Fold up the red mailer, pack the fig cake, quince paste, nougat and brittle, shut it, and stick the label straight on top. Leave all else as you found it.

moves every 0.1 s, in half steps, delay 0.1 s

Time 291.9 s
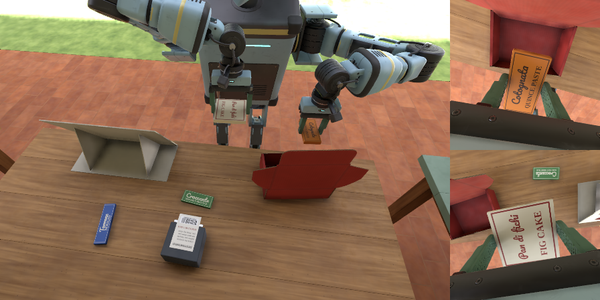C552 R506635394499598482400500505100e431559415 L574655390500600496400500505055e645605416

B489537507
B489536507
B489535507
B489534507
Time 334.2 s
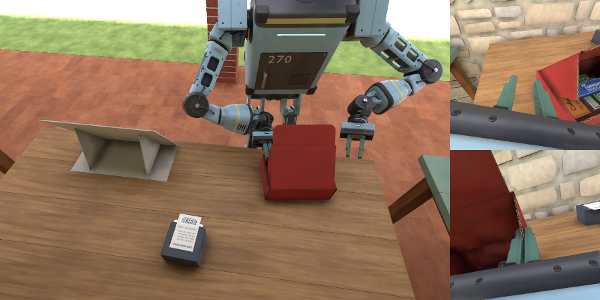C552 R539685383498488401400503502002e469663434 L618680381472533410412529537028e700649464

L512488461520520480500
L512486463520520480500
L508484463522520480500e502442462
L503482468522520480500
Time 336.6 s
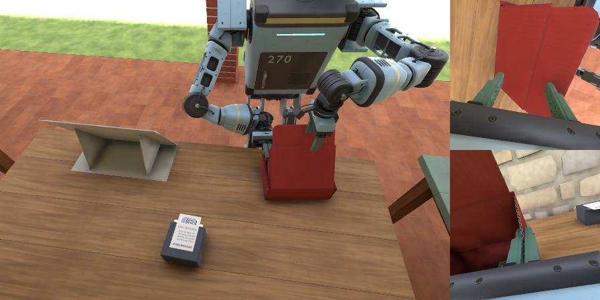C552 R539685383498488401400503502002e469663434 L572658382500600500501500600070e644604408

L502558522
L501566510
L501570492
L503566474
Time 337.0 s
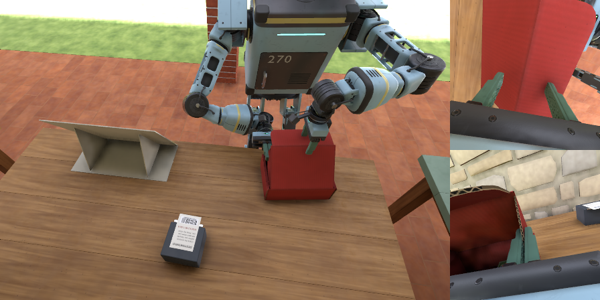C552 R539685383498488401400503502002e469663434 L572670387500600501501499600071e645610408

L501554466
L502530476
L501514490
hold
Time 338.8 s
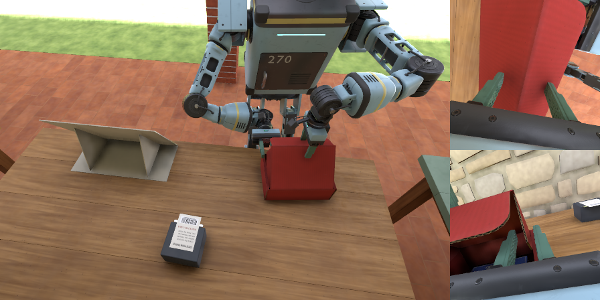C552 R538686391497492400400503503028e466668441 L572673386500600500500500600070e646613408

R458500522522482502500e423464530
R450500501526478503500e410436519
R448502495528478503500e412426519
R455498487530482501500e426424519
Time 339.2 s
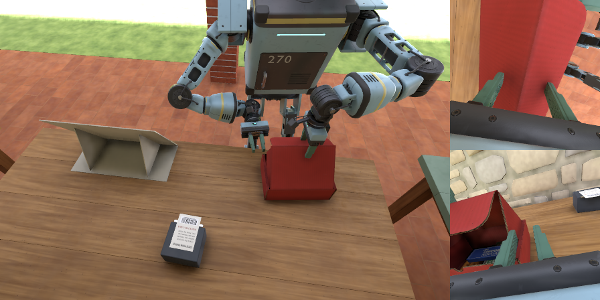C552 R528687393512511401401502488028e448657447 L572673386500600500500500600070e646613408

R462496480532486499500e440428516
R470496475534492497500e455434510
R475498471536494498500e468440503
R477496468536494500500
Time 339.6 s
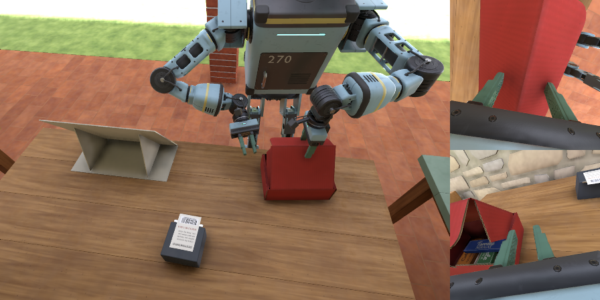C552 R521686388519536409402508482028e438642449 L572673386500600500500500600070e646612408

R479498466536494500540
R481494464536496498540
R483496464536496498533
R489498465538496498500
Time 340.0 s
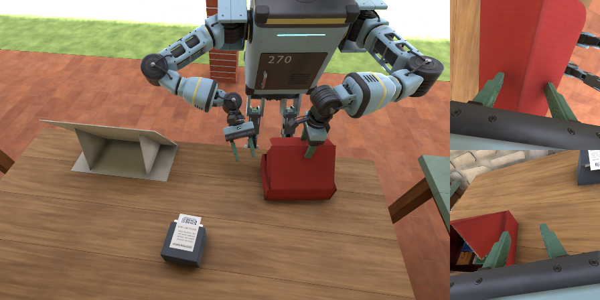C552 R517685381523556420403514482058e435633448 L572673387500600500500500600070e646612408

R495498465538496498500
R504496464536498498500e516456463
R510498465536498498500e524458456
R514498463538498498500
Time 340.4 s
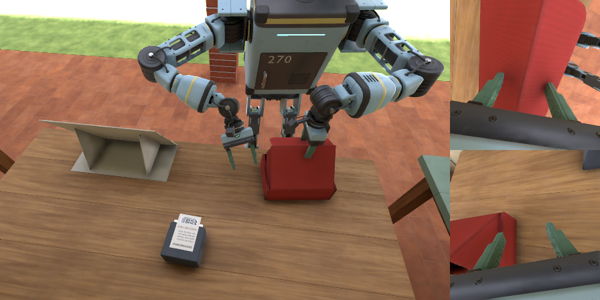C552 R517684372526577442404521484070e437621440 L572673387500600500500500600070e646612408

R518500464538500498500
R522498464536500498500
R521498466536500498500
R523500466536498498500
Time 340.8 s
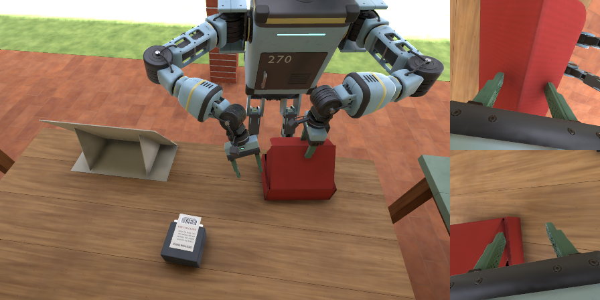C552 R521683364528590466404527491070e447616429 L572673387500600500500500600070e646612408

R527502469536498498500
R544504466534500499500
R562510464532500501500
R580518468528500503500e610512441
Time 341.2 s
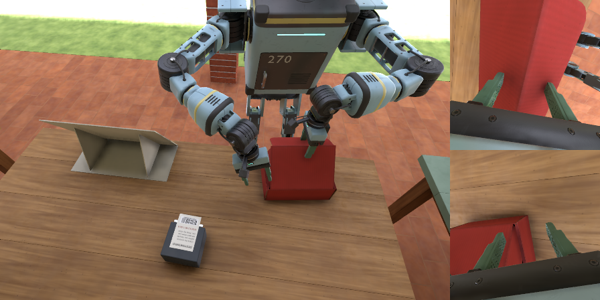C552 R529684357530595488404529497070e458617421 L572673387500600500500500600070e646612408

R590522469524500504500e624514448
R585528472521500506500e627522460
R577534478520502506500e627528475
R561556488514502503500e608538489
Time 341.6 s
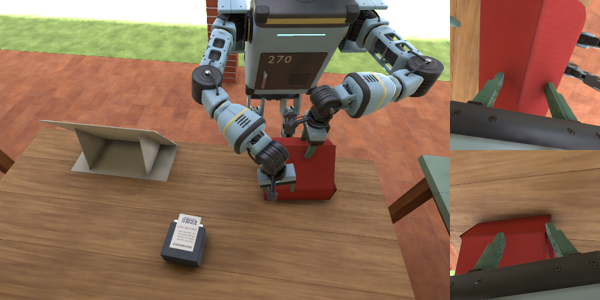C552 R548689351527596506404527502070e484621409 L572673386500600500500500600070e646612408

R545578496e574546501
R523574510
R508538517
R501510514
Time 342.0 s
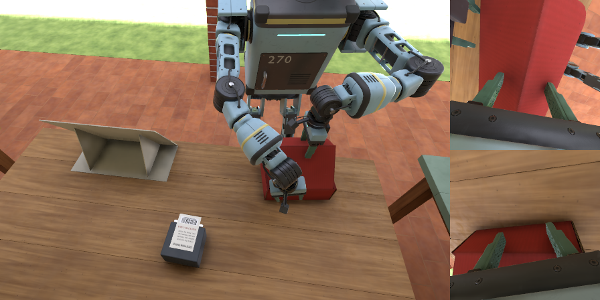C552 R556703352526596510403526503070e500630408 L572673386500600500500500600070e646613408

R499504508
hold
hold
L500504498
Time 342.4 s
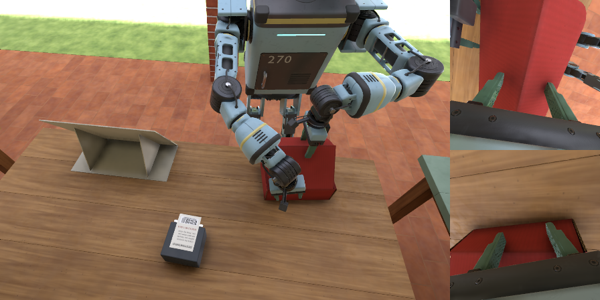C552 R556704353526596510403526504070e499630408 L572673386500600500500500600070e646612408

L500512496
L501520494500498500507
L499526490502498500500
L499526490502500500497
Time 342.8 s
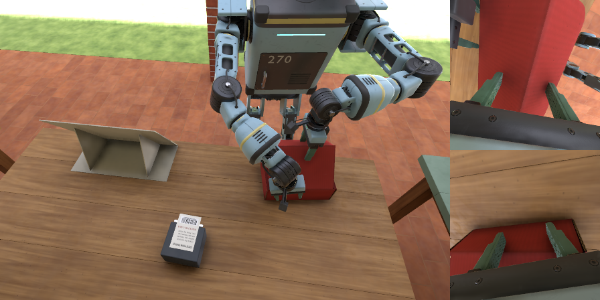C552 R556704353526596510403526504070e499630408 L572676386500600501499499600078e645614408

L498520496492500499500
L498510500478500500492
L500506502472500501500
L502508504472500501495
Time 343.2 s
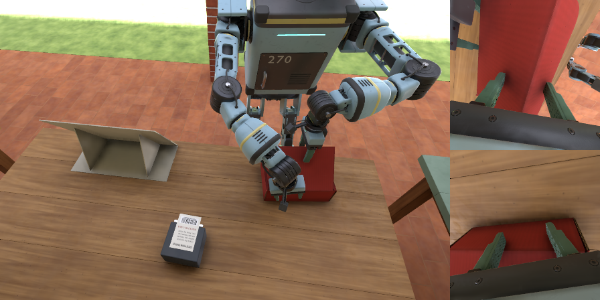C552 R556704353526596510403526503070e499630408 L572679385500600492500508600066e645615408

L502510504468500499500
L502512504464498498492
L500514502462498500494e498496500
L500516504462500500496
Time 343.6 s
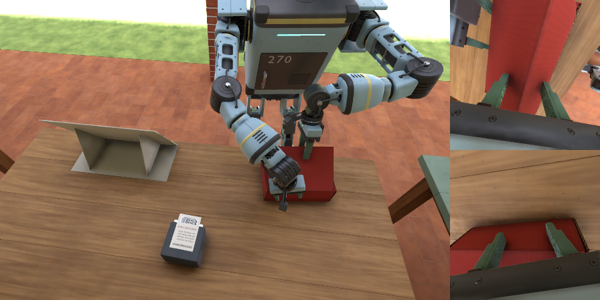C552 R556704353526596510403526503070e499630408 L572681386500595467499533595054e647614409

L500514502460500498500
L502516502460500498492
L502516502464500500500
L501518506468500501500
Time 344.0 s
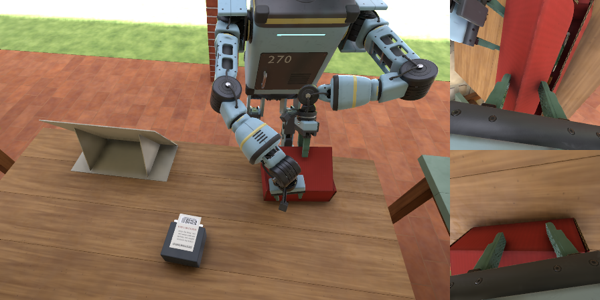C552 R556704353526596510403526503070e499630409 L572684387500579439500561579048e644617408

L501518506474500499500
L499520508484498498500
L499522508500498500500
L499522510514500499512e502502500
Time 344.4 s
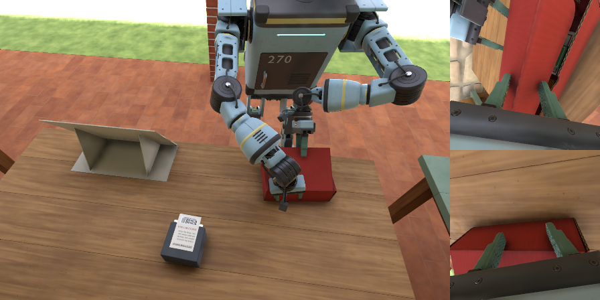C552 R556704353526596510403526503070e499630408 L572688389500571430499570571048e641621408

L500518516522500500500e506496501
L500514524526500501523
L499514530528500501500
L499518530530500501505
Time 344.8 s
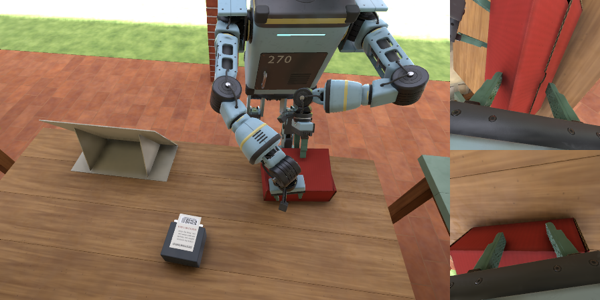C552 R556704353526596510403526503070e499630409 L572691394500583444499556583076e643621408

L501522528534500499500
L500522524534500499500
L500522520532500501500
L499522514532500501500
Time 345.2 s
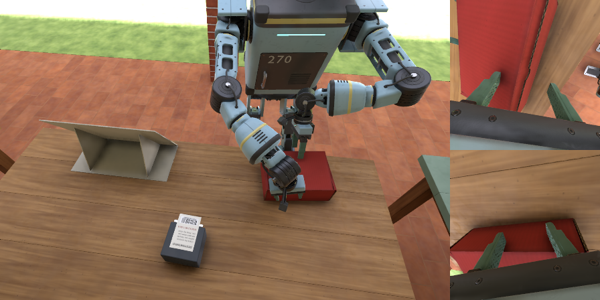C552 R556704353526596510403526504070e499630409 L572696399501593463499537593080e644623409

L499520508530500501500
L500516504524500500500
L500510502
L500504500504500500500
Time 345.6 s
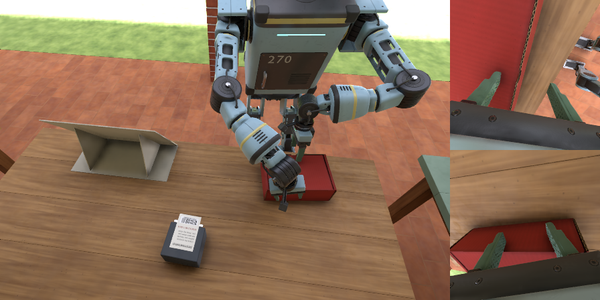C552 R556704353526596510403526504070e499630409 L572699401500598482499518598080e646625410

hold
hold
R498456500500500500465 L500478500e500480498
R494414499500498502500 L500452500
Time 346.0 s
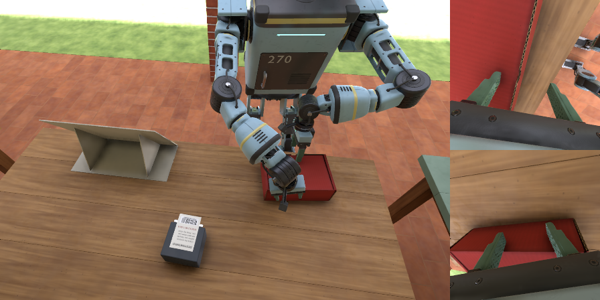C552 R556701354526596510403526504063e498628408 L572698401500599483499517599080e646624409

R477412494496492504500 L500438498
R461444492493484507500 L502448502
R445466486489476511500 L500466500
R437480484484472515500e468472503
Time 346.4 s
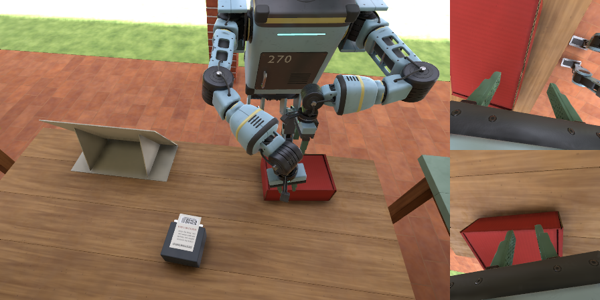C552 R550686352521597507403522494035e493621408 L572687401500598483499517598080e647618409

R431490485484470517500e466474503
R431490483484470515500e465478505 L500500500
R431492485486470515500
R429490483484470515500
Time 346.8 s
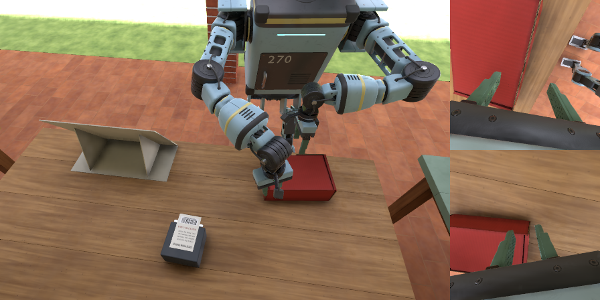C552 R535684349509600499405508470035e485615409 L572687401500598483499517598080e647618409

R429492483484470515500
R431492483484472515500
R431492483484472515500
R431492483486470517500e462482514
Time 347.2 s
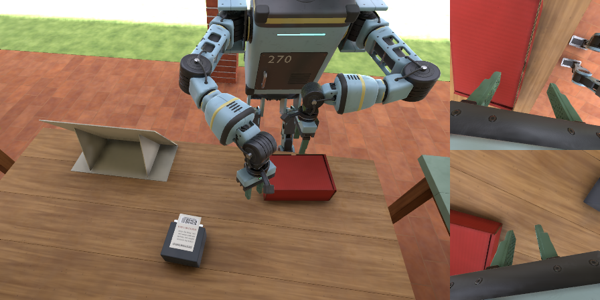C552 R518682344498599487416491447035e473612412 L572687401500598483499517598080e647618409

R431490483486470517500e462482516
R431490485484470515500e458488520
R431490485484472515500e455490524
R429492483484472515500e457492524
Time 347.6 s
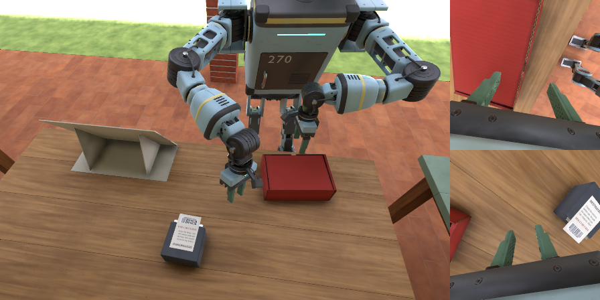C552 R502679341491596474432475431035e464609417 L572686400500598483499517598080e647617409

R431494483484470515500e457494524
R431490483484470515500
R431492485486472515500
R431490483484472515500
